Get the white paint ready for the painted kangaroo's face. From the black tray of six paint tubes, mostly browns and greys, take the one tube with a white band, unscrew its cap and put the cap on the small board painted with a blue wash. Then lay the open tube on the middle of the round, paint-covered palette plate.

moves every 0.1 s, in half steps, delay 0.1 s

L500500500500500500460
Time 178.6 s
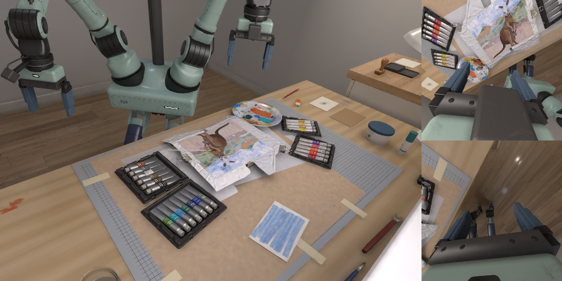C536 R398608416500600500400500508094e386529487 L534573445500600500400500508094e519516519

L487506489498502501460
L466514474496506505460
L438526451491514508460
L416534434487520513500
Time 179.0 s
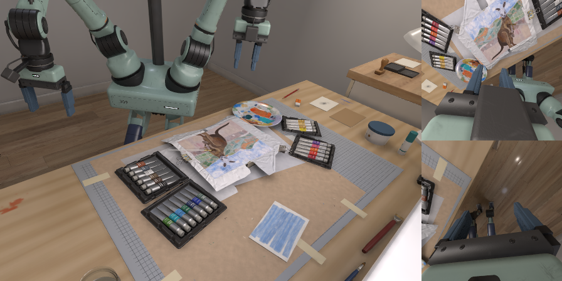C536 R398608416500600500400500508094e386529487 L531574443499600499401499510025e519516518

L400542423483526515500
L395544418480528517500
L391548416476532519500
L391548416472534519500
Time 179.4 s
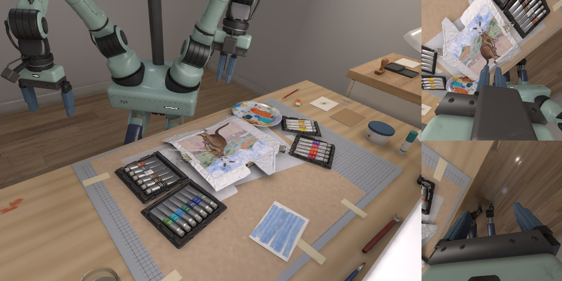C536 R398608416500600500400500508094e386529487 L515582430490599490404492525014e520517512

L393548415469534519500
L393548415468534517500
L393550415467534515500
L394552417467534515500
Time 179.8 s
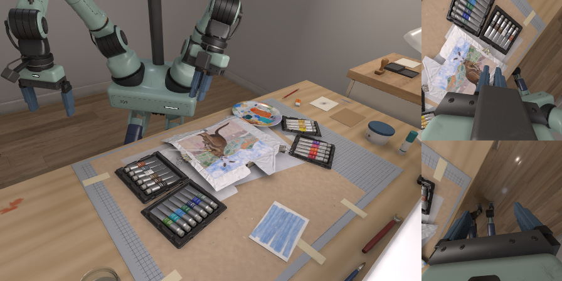C536 R398608416500600500400500508094e386529487 L496590416476594477412489546014e519519503

L395554418466530513500
L397556417465528512500
L398560419467526511500
L401566422470524509500
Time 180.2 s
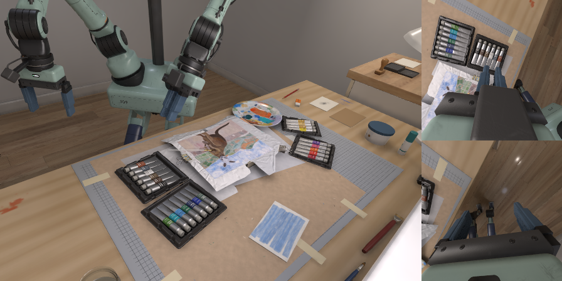C536 R398608416500600500400500508094e386529487 L478599402463586465423493563014e518523492

L410570428475520506500
L421572435481512504500
L441568452488506503500
L460562468
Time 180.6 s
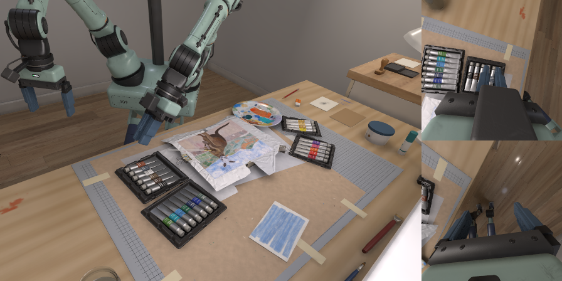C536 R398608416500600500400500508094e386529487 L463611390456580458430499571014e515531478

L480550482
L493536492
L498522497500500500500
L500512500
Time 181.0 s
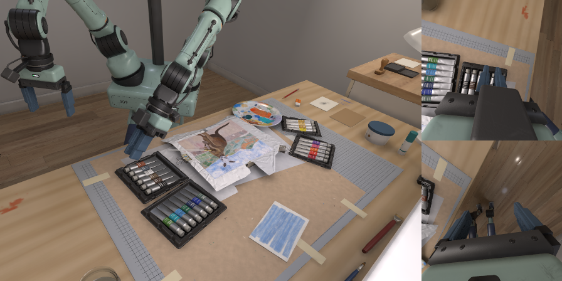C536 R398608416500600500400500508094e386529487 L459619387456579457430500572014e513536471

hold
hold
hold
L499512498
L500522496
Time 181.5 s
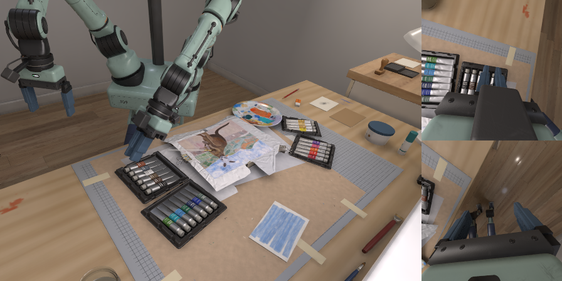C536 R398608416500600500400500508094e386529487 L459620387456579457430500572014e513537470

L499536494
L498542492
L499546494500502500500
L499544494
